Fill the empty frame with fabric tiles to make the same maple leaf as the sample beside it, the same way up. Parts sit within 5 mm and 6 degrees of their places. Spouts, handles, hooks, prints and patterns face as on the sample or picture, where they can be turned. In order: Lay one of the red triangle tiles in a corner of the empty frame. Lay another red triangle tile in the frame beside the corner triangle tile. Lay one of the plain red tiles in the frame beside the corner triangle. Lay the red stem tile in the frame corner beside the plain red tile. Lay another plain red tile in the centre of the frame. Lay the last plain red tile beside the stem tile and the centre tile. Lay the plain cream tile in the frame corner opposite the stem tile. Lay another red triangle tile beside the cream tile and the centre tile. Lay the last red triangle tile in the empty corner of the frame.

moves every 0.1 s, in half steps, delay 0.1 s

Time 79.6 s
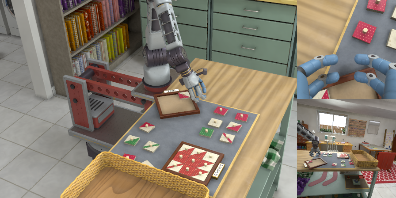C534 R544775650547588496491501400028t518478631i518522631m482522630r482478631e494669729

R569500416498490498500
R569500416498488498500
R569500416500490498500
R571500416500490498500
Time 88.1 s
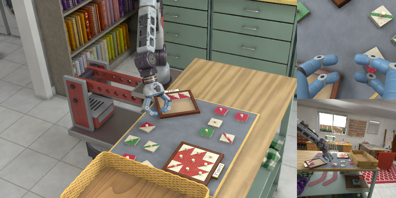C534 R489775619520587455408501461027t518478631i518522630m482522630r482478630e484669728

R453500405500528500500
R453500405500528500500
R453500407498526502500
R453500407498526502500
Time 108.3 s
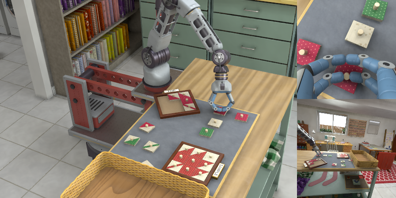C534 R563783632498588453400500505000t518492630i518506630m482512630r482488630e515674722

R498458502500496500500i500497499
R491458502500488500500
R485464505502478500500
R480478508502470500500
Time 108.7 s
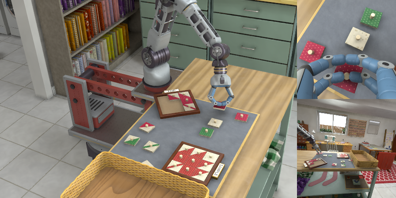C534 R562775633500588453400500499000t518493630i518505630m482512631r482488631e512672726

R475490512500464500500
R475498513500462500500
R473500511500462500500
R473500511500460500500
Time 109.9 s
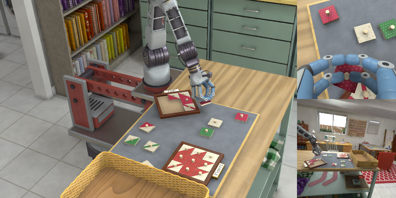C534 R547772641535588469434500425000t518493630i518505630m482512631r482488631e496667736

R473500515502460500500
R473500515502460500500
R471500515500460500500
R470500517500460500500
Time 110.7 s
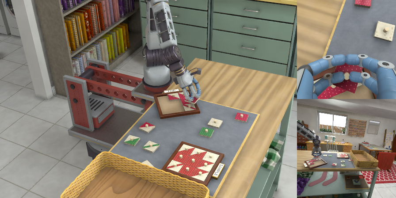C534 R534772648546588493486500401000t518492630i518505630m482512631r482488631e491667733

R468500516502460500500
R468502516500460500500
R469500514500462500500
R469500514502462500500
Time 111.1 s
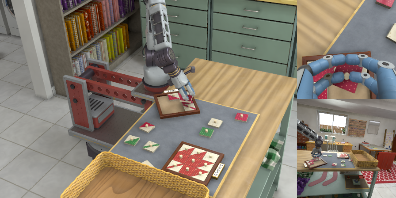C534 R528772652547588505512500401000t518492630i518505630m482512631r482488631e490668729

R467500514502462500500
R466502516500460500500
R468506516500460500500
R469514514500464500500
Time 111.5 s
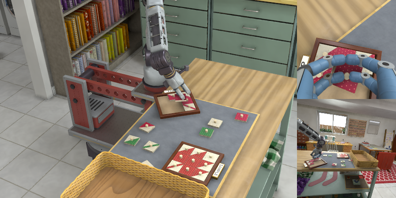C534 R520773656542588520543500410000t518492630i518505630m482512631r482488631e489669726

R471518511500468500500
R480516508500478502500
R491512504502488502500i500498498
R495506503
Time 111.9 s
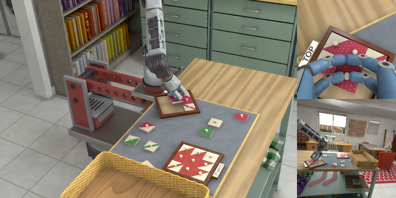C534 R515776658537589528560500420000t518492630i518505630m482512631r482488631e488671722

R498502500500498500500t500501499i500498499
R500500500
hold
hold
hold
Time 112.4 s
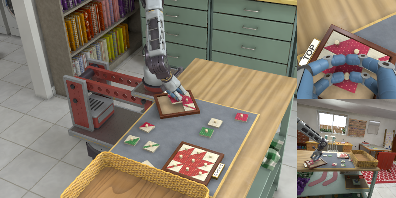C534 R515776658537589529562500421000t518492630i518505630m482512631r482488631e489671721

R502508498500512500500
R502516498500522500500
R502516498500518500500
R500512498
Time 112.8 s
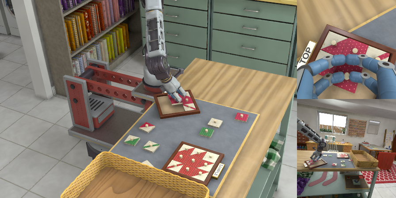C534 R515779658539589525554500416000t518492630i518505630m482512631r482488631e488671721

R500512500
R500512500
R502510502
R503508505
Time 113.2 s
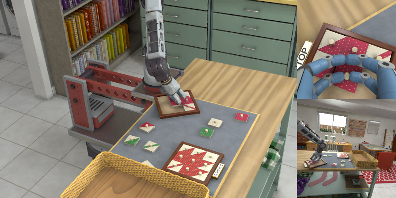C534 R515781658540589524552500415000t518492630i518505630m482512631r482488631e488671720

R502506502
R500506500t500502499
R500504500
hold
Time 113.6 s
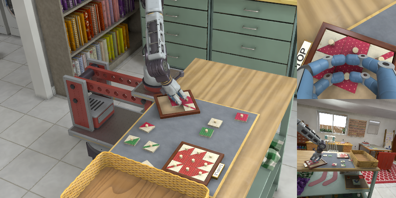C534 R516782658540589524552500415000t518492630i518505630m482512631r482488631e488671720

Ri500497499
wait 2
R500500500t500497500i500502499m500500499r500500499
R500498500t500490502i500511501m500506500r500495500
Rt500487501i500515500m500509500r500491500
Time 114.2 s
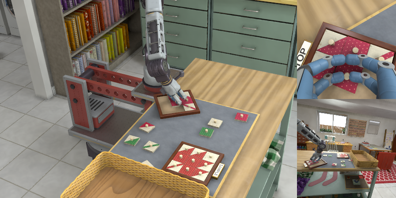C534 R516782658539589524553500415000t518491630i518506630m482512630r482488630e488671720

R500496500t500489500i500514501m500509500r500491500
R500492500t500494500r500494500
R500486500t500498499
R507476497500502500500m500501500
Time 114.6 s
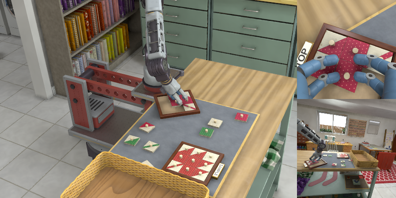C534 R516781658539589524552500415026t518479631i518520631m482521630r482479630e488671720

R520470492500504500500
R545476478500508500500
R571486469500512498500
R589494462500516498500
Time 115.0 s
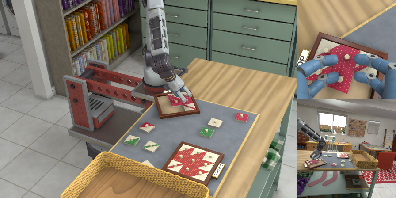C534 R522776655540589523549500413027t518478630i518521631m482522630r482479631e490670722

R596498457500518498500
R601500454500520498500
R601500454500520498500
R600500456500520498500
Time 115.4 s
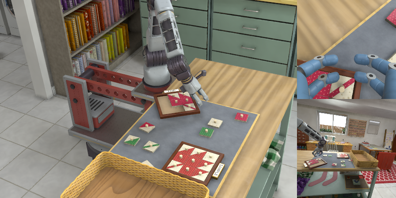C534 R543775646544588518537501407027t518478630i518521631m482522630r482479631e496673716

R600500456498520498500
R601500454498520498500
R599500454498518498500
R598502456498518498500
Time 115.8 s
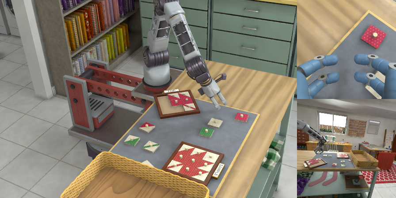C534 R565775636547588512523501403027t518478630i518521631m482522630r482479631e504677709

R598502456498520498500
R592508459500518498500
R580510465500516498500
R556510476498510498500
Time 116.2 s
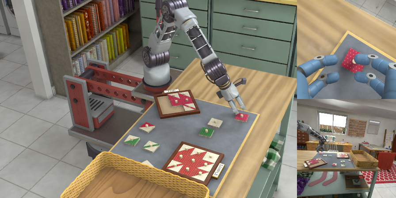C534 R585776627548587506510501401027t518478630i518521631m482522630r482479631e514684702

R529508485498506498500
R511504494
hold
hold
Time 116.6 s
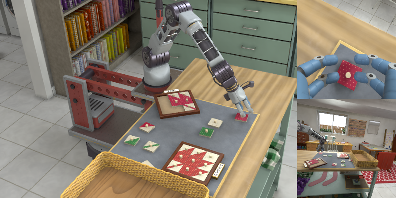C534 R591778625549587503506500400027t518478630i518521631m482522630r482479631e518687699

hold
R499512496t500502500i500498499m500498500r500502500
R497524493t500505500i500495499m500495500r500505500
R497528495i500495500
R498522500t500504500i500495500m500495500r500505500
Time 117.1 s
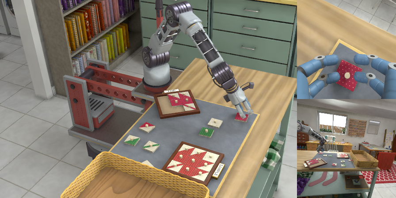C534 R591780624549587503506500400024t518480630i518520630m482520630r482480630e519688698

R500516500i500495500m500495500r500505500
R500508500t500502500i500495500m500495500r500505500
Rt500503500i500495500m500495500r500505500
Rt500503500i500495500m500495500r500505500
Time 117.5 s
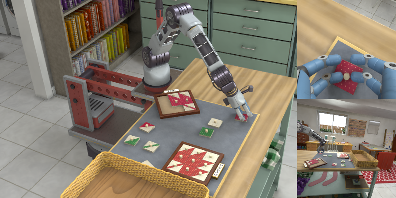C534 R591783624549587503506500400014t518484630i518514630m482514630r482486631e519689697

Rt500504500i500495500m500499500r500501500
Rt500504500i500495500m500501499r500500499
Rt500504500i500495500m500501499
Rt500504500i500496500
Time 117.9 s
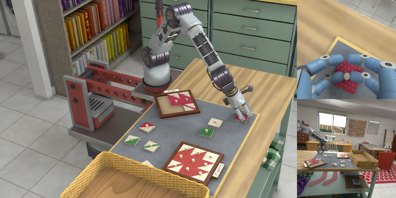C534 R591783624549587503506500400004t518489630i518508631m482513631r482487631e519689697

Rt500504500
Rt500504500
Rt500504500
Rt500500499i500497498m500498499r500502499
Ri500496498m500497499r500503499
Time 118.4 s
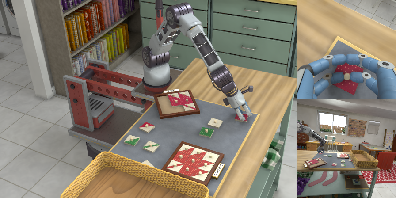C534 R591783624549587503506500400000t518493631i518506631m482514630r482487630e519689697

R500492500t500501498i500495497m500496499r500504499
R500482500
R498468500500502500500i500496498
R491460502500504500500
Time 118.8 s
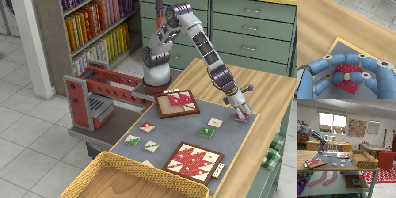C534 R591782624549587503506500400000t518492630i518505631m482513630r482488630e519688698

R472458507500512500500
R451466511500520500500
R430480513500528500500
R417492517500532500500
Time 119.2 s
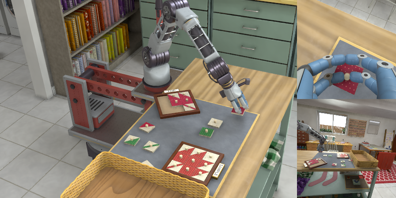C534 R585774625550587499498500400000t518492630i518504631m482513631r482488630e514683704

R413498520500534500500
R413500520500536502500t500502499i500497498
R413500518500536502500
R413500518500536500500t500501499
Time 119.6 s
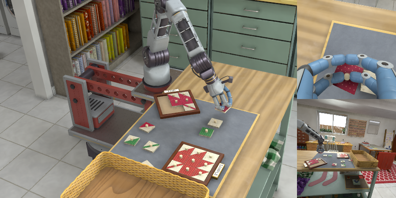C534 R567773628548587486473500404000t518492630i518504631m482513631r482488630e504675715

R411500519500536500500
R411500519502534502500
R411500519502534502500
R411502519500536502500
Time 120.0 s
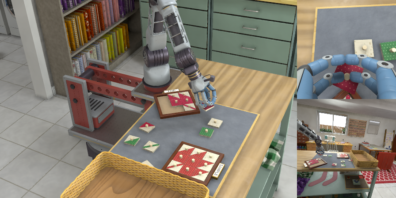C534 R548772632543587474449500414000t518492630i518504630m482513631r482488630e497670726

R411502519500536502500
R413506518500534500500
R419512517500532500500
R428518517500530502500
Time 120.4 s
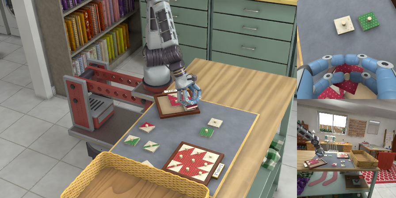C534 R528773635535587464428500430000t518492630i518504630m482513631r482488630e491667736

R451516511502520502500
R472512507502510500500i500498498
hold
R498502502500502502500
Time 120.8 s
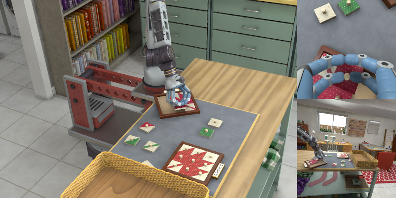C534 R517776638529587460418501442000t518492630i518504630m482513631r482488630e489666739

hold
hold
R500502500
R498510500
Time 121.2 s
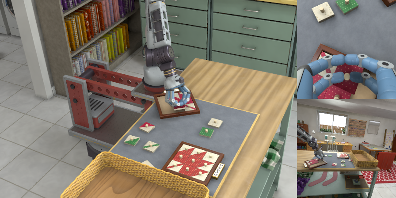C534 R516776638528587459418500443000t518492630i518505630m482513631r482488630e489666740

R496518499500502500500
R496520499
R500518500
R502514502
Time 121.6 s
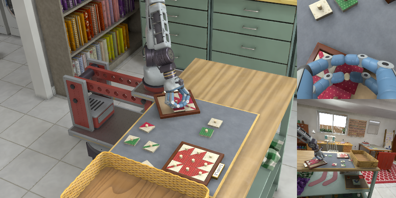C534 R516779638528587459417500444000t518492630i518505630m482513631r482488630e489666738

R504508503
R502506502
R500506502
R500504500
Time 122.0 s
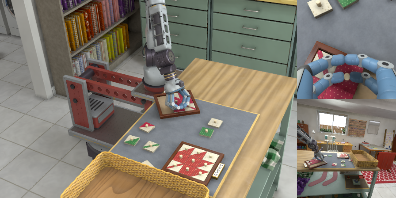C534 R516782638528587459417500444000t518492630i518505630m482513631r482488630e490667736

hold
Rt500501499
hold
Ri500498499
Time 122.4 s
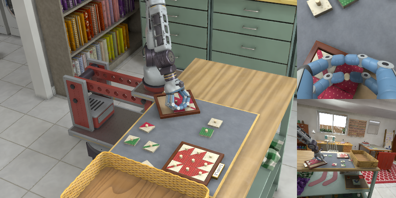C534 R516782638528587459417500444000t518492630i518505630m482513630r482488630e490667736

Rt500497500i500503500m500500499r500500499
R500498500t500491501i500512501m500505500r500494500
Rt500486502i500517501m500508500r500491500
R500496500t500489501m500508500r500491500
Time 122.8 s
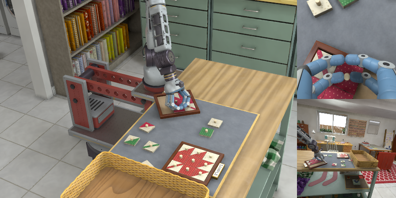C534 R516782638528587459417500444000t518490630i518506630m482513630r482488630e490667736

R500492500t500494500i500509500
R500486500
R507478495500504500500
R517472487500508500500t500501500i500499500
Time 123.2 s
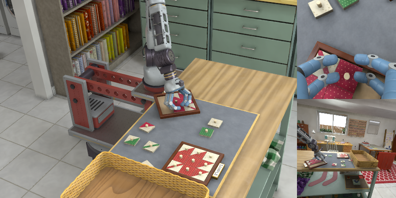C534 R516780638528587459417500444028t518478631i518522631m482521630r482479630e489666737

R541476469500514500500i500499500
R562486453502522500500
R578494442502528500500
R584498437502532500500
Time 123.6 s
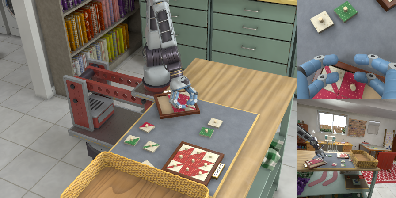C534 R524776632523587457412500452027t518479631i518521631m482522630r482478630e492667735

R588502434502534500500
R588502434502534500500
R583506439500532500500
R574510445500528500500
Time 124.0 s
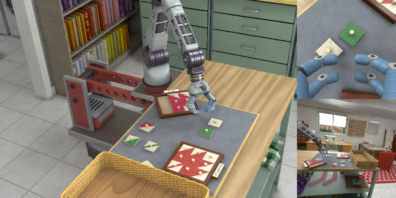C534 R543776618512588455403500474027t518479631i518521631m482522630r482478630e502672722

R552512461500520500500
R529508477500510500500
R512502492498504500500
R504502499
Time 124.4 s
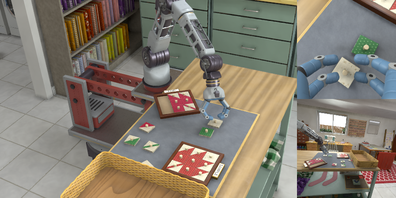C534 R554778610505589454401500489027t518479631i518521631m482522630r482478630e511677712

hold
hold
R498512500t500501500i500499500m500499500r500501500
R500522502t500505500i500495500m500495500r500504500
